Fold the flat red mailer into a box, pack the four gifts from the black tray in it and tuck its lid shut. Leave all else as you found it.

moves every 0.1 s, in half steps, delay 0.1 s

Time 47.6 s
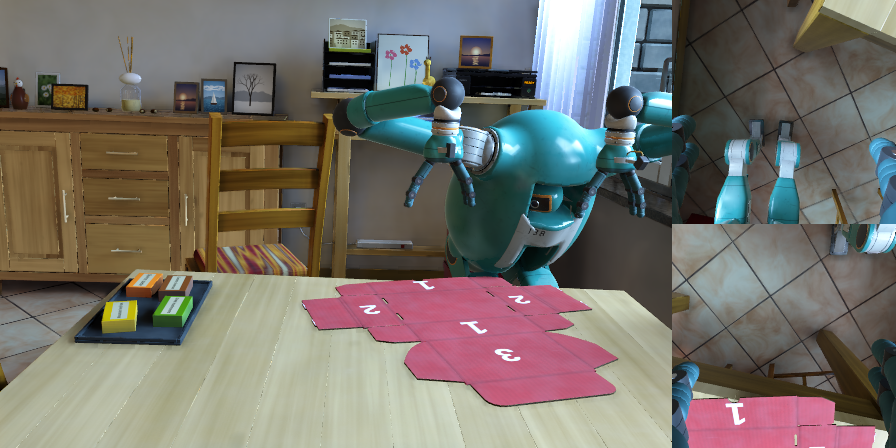C515 R561573595500600499597500525126t500425646i512574647m488574647e510533649 L653574587500600500403500474126t500575645i512426647m488426647e723526612

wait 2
B501497499
B502494498
B504490496
B505488495
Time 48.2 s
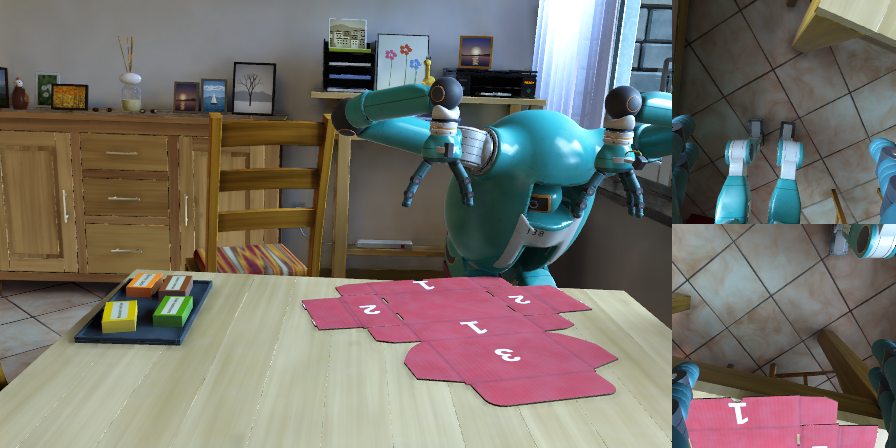C515 R559573595500600499597500525126t500425646i512574647m488574647e509533649 L651574586500600500403500475126t500575645i512426647m488426647e721526611

B506485494
B506482494
B507479492
B509477491
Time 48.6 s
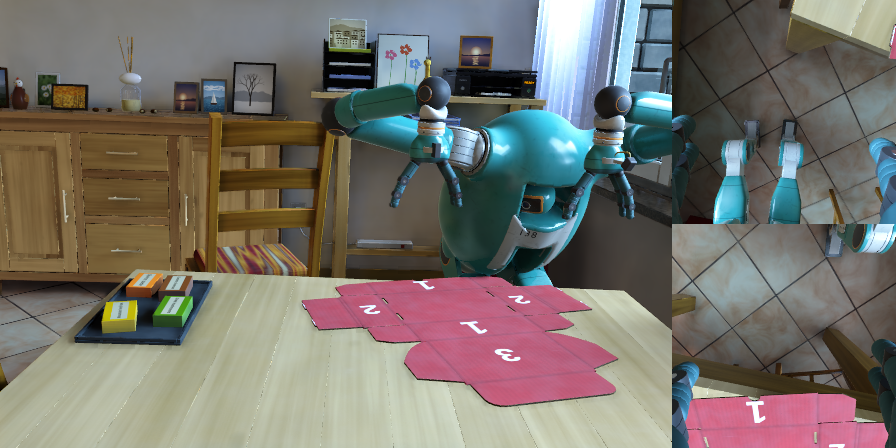C515 R550573592500600499597500523126t500425646i512574647m488574647e501533646 L642574581500600500403500477126t500575645i512426647m488426647e712526604

B510475490
B510473490
B511470489
B512468488
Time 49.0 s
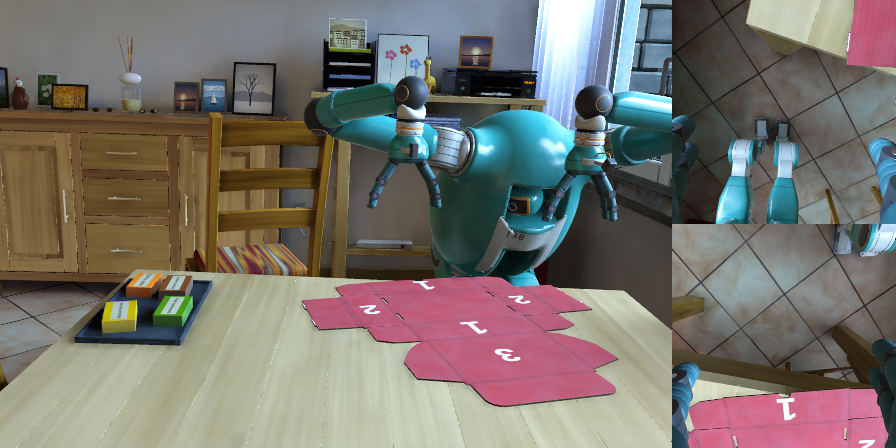C515 R536573587500600499598500520126t500425646i512574647m488574647e489533643 L628574574500600500402500480126t500575645i512426647m488426647e699526594

B512466487
B513465486
B514464486
B514463486
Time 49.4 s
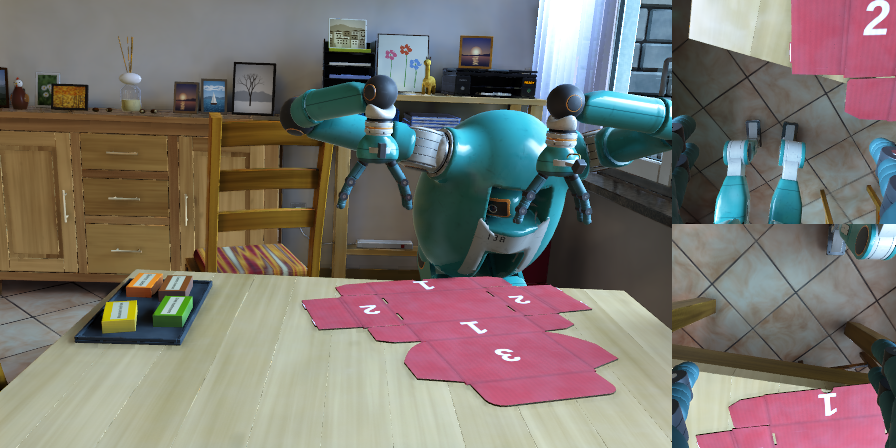C515 R521573583500600499599500516126t500425646i512574647m488574647e478533641 L612574567500600500401500484126t500575645i512426647m488426647e686526586

B514461486
B514460485
B514460484
B515460484
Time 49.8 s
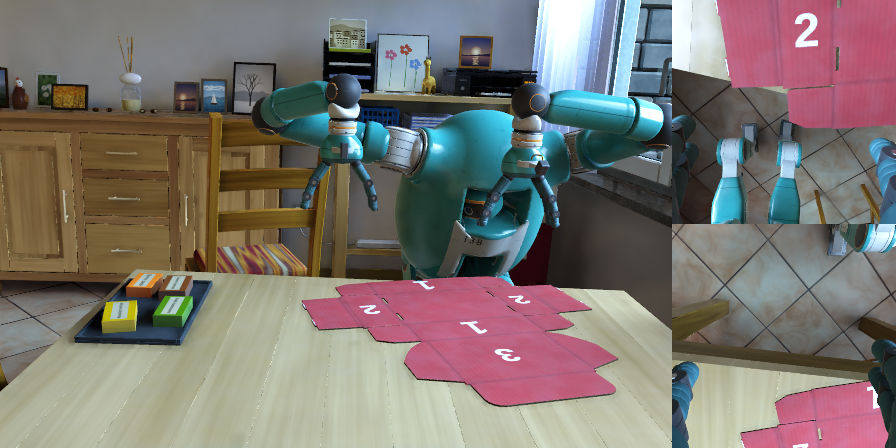C515 R501573578500600499599500512126t500425646i512574647m488574647e461533638 L591574558500600500401500488126t500575645i512426647m488426647e667526574

B515460485
B515460485
B514461485
B514462485
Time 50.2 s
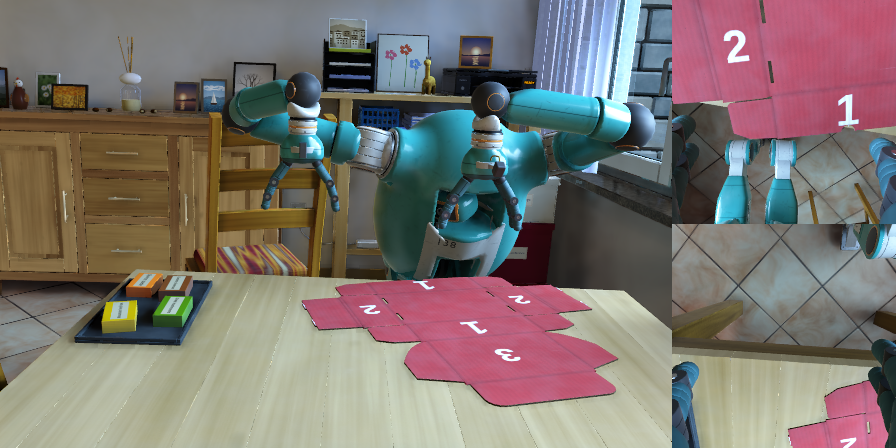C515 R478573574500600499600500507126t500425646i512574647m488574647e439533636 L567574549500600500400500493126t500575645i512426647m488426647e640526559

B514462486
B514463486
B513464487
B512466487
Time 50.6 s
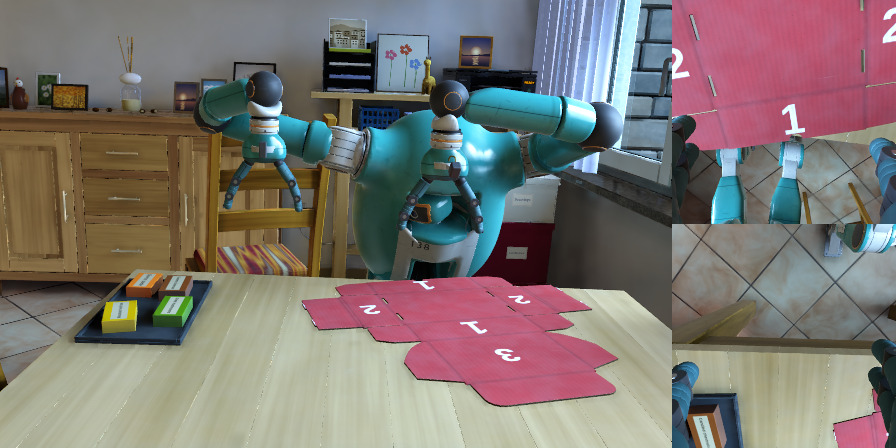C515 R461573571500600499600500503126t500425646i512574647m488574647e426533635 L549574543500600500400500497126t500575645i512426647m488426647e625526552

B512468488
B511470488
B511472489
B510474490
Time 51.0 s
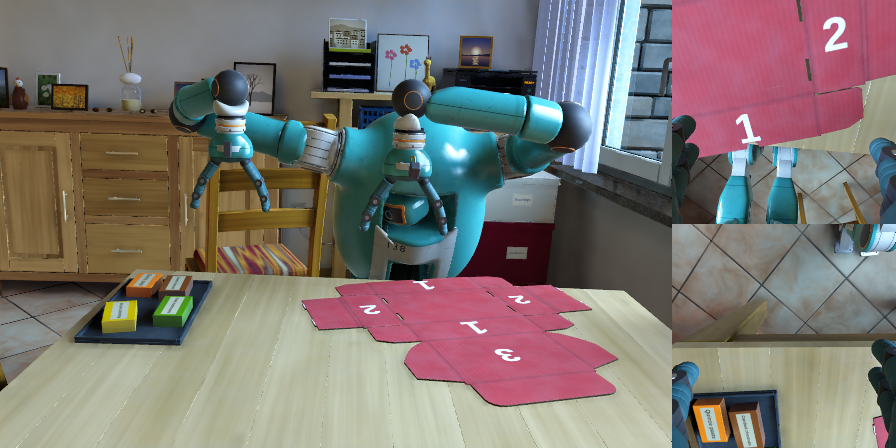C515 R443573570500600499600500499126t500425646i512574647m488574647e409533634 L530574537500600500400500501126t500575645i512426647m488426647e604526543

B509477491
B507479492
B507482493
B506485494
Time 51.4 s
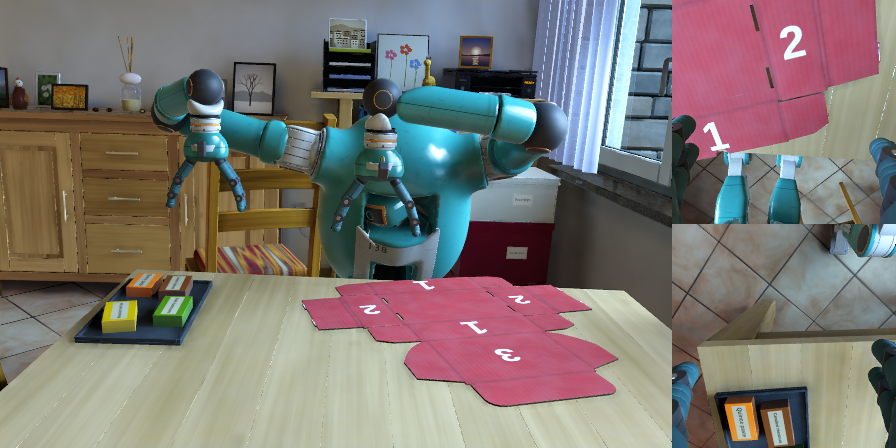C515 R432573569500600499600500497126t500425646i512574647m488574647e399533634 L518574535500600500400500503126t500575645i512426647m488426647e592526538

B505488495
B503490497
B502493498
B501496499
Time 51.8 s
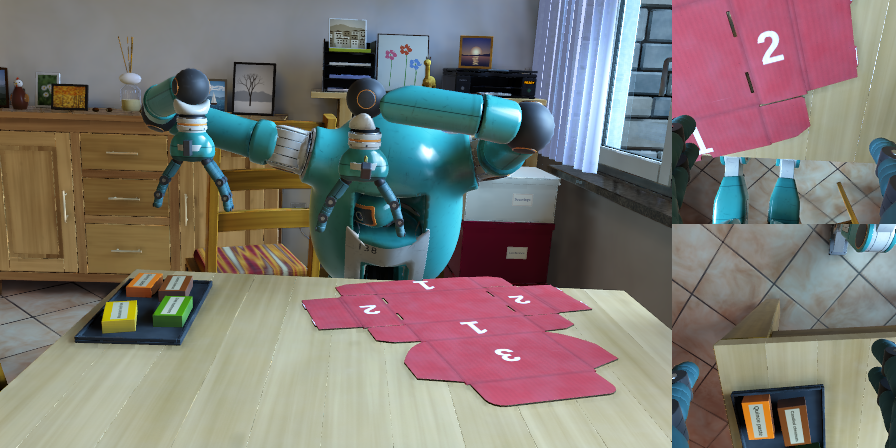C515 R427573569500600499600500495126t500425646i512574647m488574647e395533635 L512574533500600500400500504126t500575645i512426647m488426647e586526536

hold
hold
hold
hold
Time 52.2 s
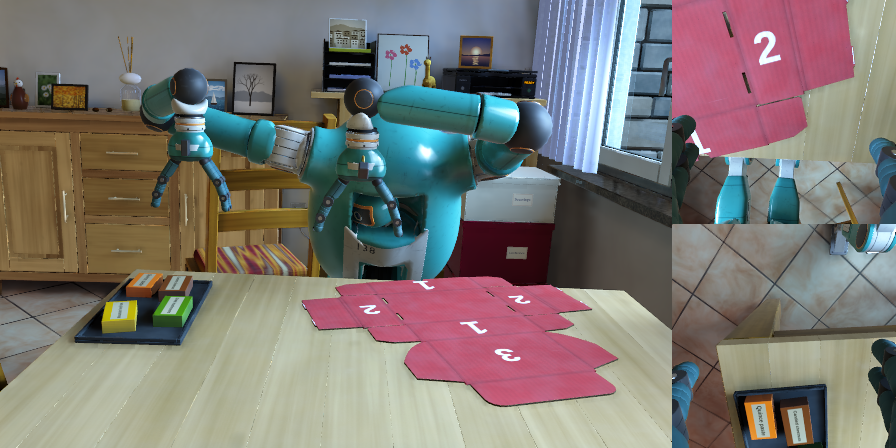C515 R427573569500600499600500495126t500425646i512574647m488574647e395533635 L512574533500600500400500504126t500575645i512426647m488426647e586526536

hold
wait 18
R505500497500496500500t500507500i500493500m500493500 L523506498500498500500t500492500i500508500m500508500
R508502494500490500500t500512500i500488500m500488500 L551514496497494500500t500488500i500512500m500512500
R513502493500488500500t500511500i500489500m500489500 L576522493497490500500t500489500i500511500m500511500
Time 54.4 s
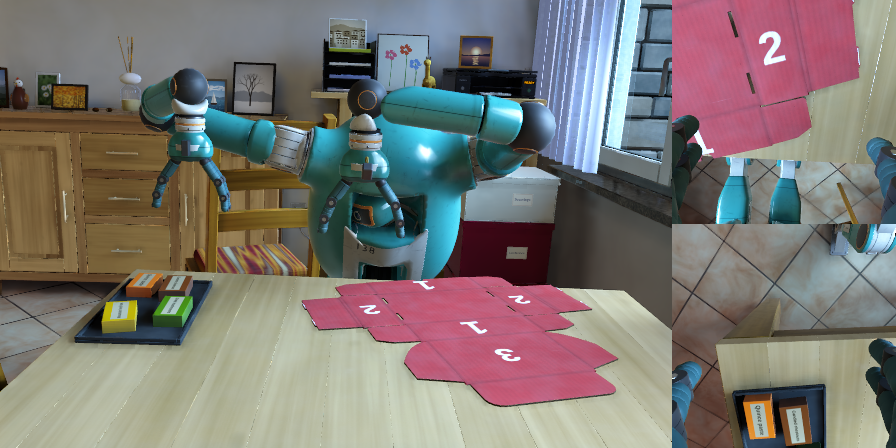C515 R427573568500600499600500497123t500429646i512569647m488569647e395533634 L515575533500600500400500503122t500570646i512431647m488431647e588527535

R513502493500488500500t500509499i500490499m500490499 L587526492497490500500t500491500i500511500m500511500
R514502492500488500500t500507500i500489500m500489500 L595526491497488500500t500493500i500511500m500511500
R516502491500486500500t500506500i500489500m500489500 L597526492499488498500t500494500i500511500m500511500
R517502490500482500500t500506500i500495500m500495500 L596528493499488498500t500494500i500504500m500504500
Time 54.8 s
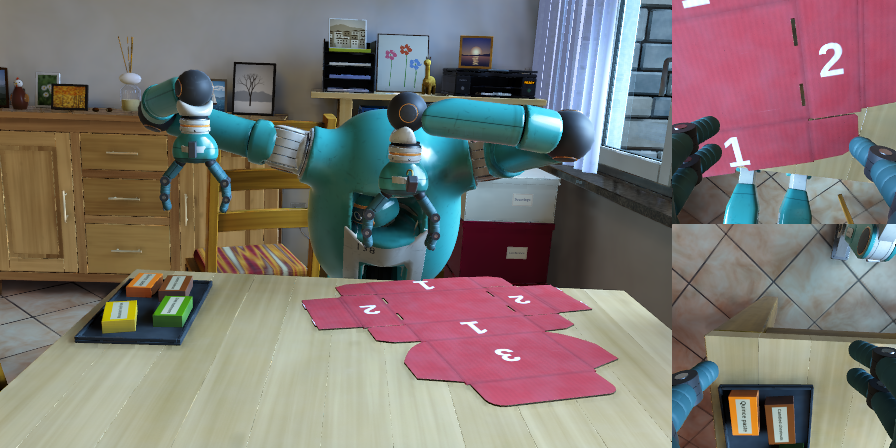C515 R430573567500600499600500507096t500441646i512555647m488555647e394532631 L534580531500600497400500495096t500558646i512446647m488446647e606530536

R519504489498480501500t500507500i500496500m500496500 L595528491497488500500t500494500i500504500m500504500e591512528
R519504489498480501500t500507500i500497500m500497500 L595526491496488498500t500493500i500504500m500504500e589506535
R519504489500482500500t500502501i500494500m500494500 L596526490496490498500t500498500i500506500m500506500e585510540
R517502490500482500500t500499500i500498500m500498500 L596528490497490500500i500502500m500502500e585512547
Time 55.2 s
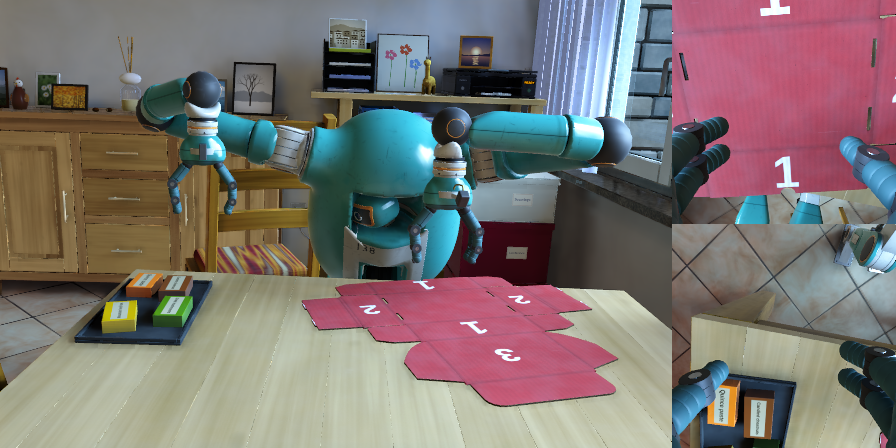C515 R435574564500600498597501523082t500449646i512548647m488548647e394532626 L558587529501600494401500485082t500551646i512452647m488452647e631533544

R516502491500484500500t500501500 L596528490497488500500t500498500e579510552
R514502492500486500500t500511499i500492500m500492500 L596526493499488498500t500490500i500507500m500507500e574510555
R511502492500488500500t500503499i500501500m500501500 L591526494497490500500t500497500i500499500m500499500e567504560
R510504493500490500500i500502500m500502500 L579522493497490500500
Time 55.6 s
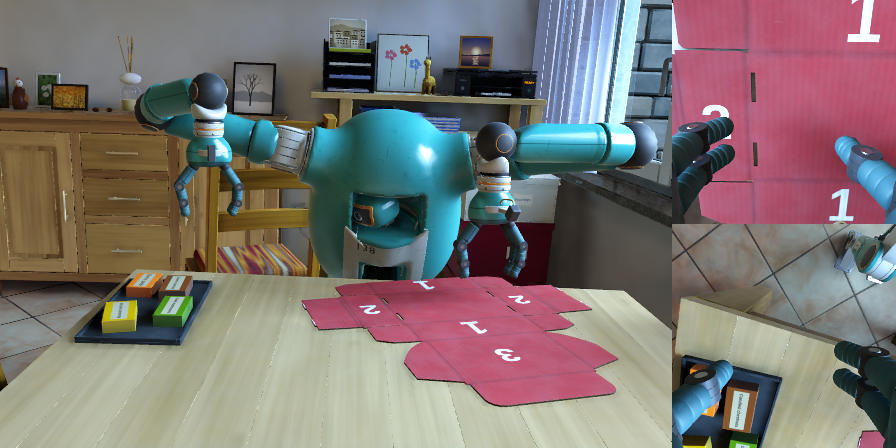C515 R438575562500600498594501533072t500455646i512544647m488544647e395531623 L578593528502600493403500477072t500546646i512456647m488456647e647535557

R508502494500490500500 L561516493497492500500
R505502497 L534510496
R502500499
L500500500
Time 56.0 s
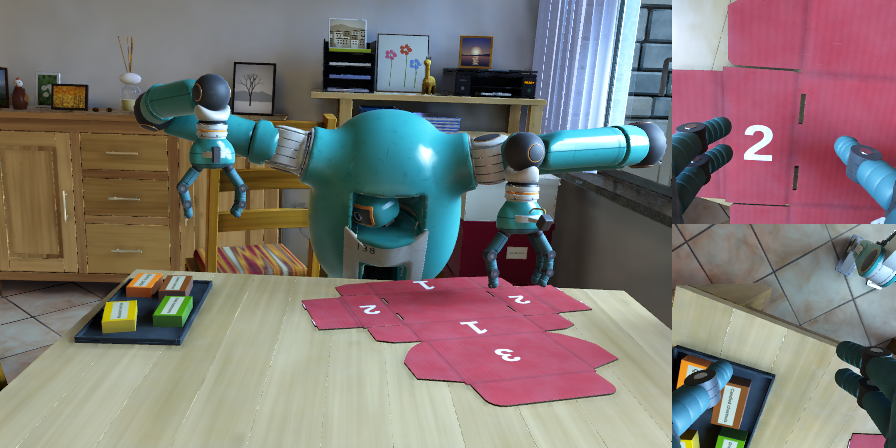C515 R439575561500600498593501537079t500452645i512547647m488547647e395531621 L587595527502600492404500474078t500548646i512452647m488452647e653535563

hold
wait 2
R499500498499498498500
R496500498
R494500499499498498500
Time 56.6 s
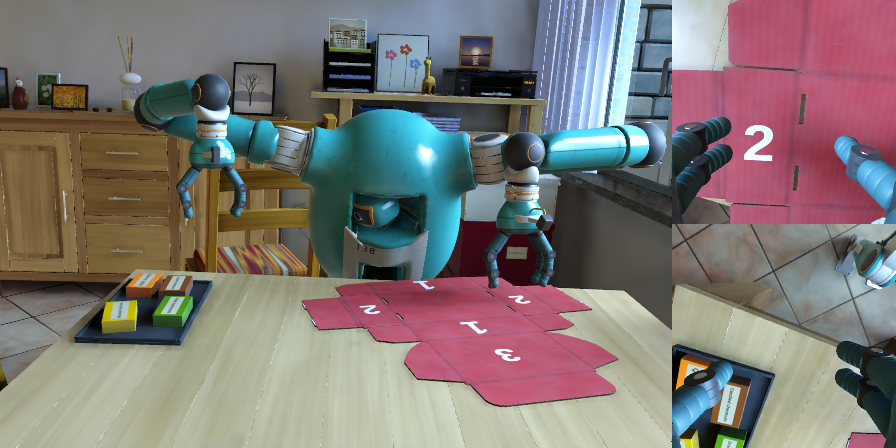C515 R439575561500600498592501538079t500452645i512547647m488547647e395531622 L586595527502600492404500474078t500548646i512452647m488452647e653535563

R492500499497498500500
R489500498497496500500
R488502497498496497500e495512511
R487502495497496495500e496518508
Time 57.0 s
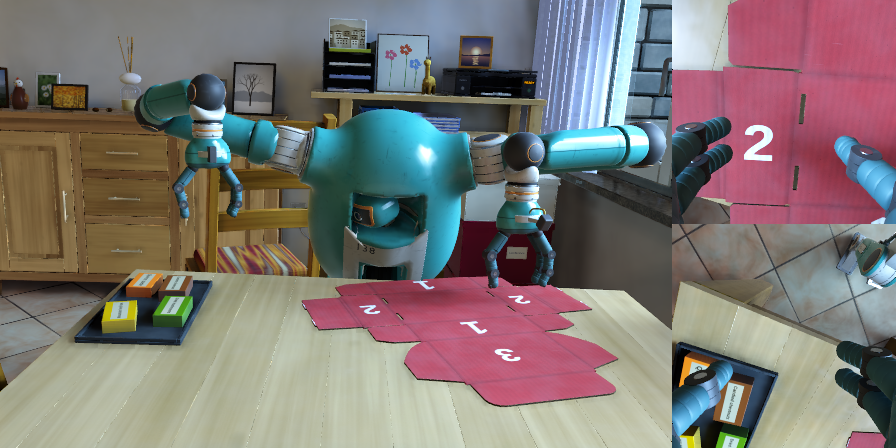C515 R437575561502600496591500540079t500452645i512547647m488547647e394532624 L586595527502600492404500474078t500548646i512452647m488452647e653535563

R485502496495494496500e497516512
R483504497496492498500e495518513
R482506496495492496500e497520510
R481508494494492495500e494526516
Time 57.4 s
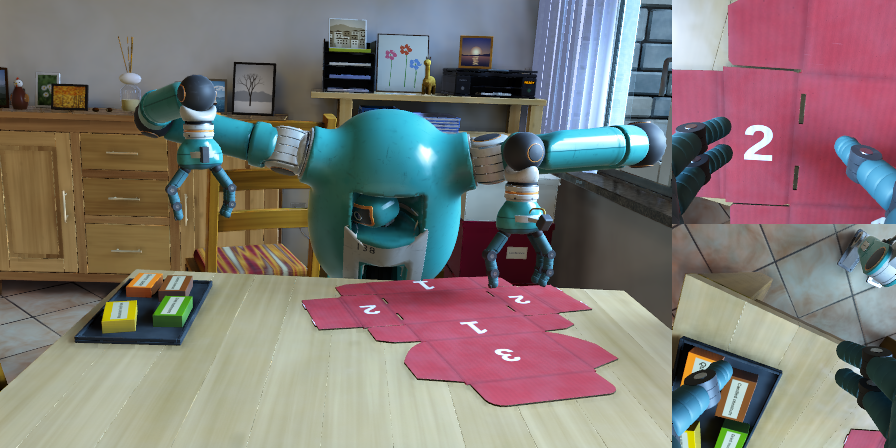C515 R433576560505600493589499545079t500452645i512547647m488547647e393536626 L586595527502600492404500474078t500548646i512452647m488452647e653535563

R481508494495490493500e494532512
R483510493494488492500e496532508
R483514490494488492500e494536512
R485516489491486491500e496540505
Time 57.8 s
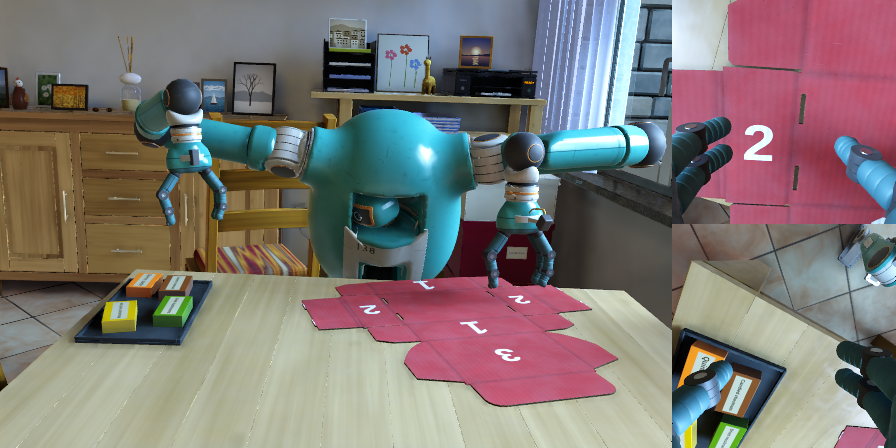C515 R429578558511599490585496552079t500452645i512547647m488547647e392543629 L586595527502600492404500474078t500548646i512452647m488452647e653535563

R488518487491484491500e495546503
R491522484493482490500e496544501
R494526482492480489500e497548495
R498528480491478487500e501556492
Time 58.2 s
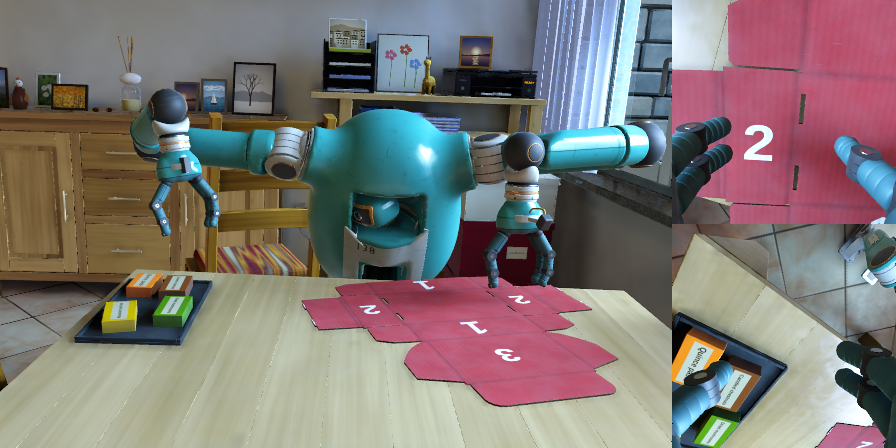C515 R427582555519597486578494562079t500452645i512547647m488547647e392550629 L586595527502600491404500474078t500548646i512452647m488452647e653535563

R505530477489476488500e501558484
R512532472489474488500e502558482
R517532468489472488500e505558472
R524532465488470487500e509562464
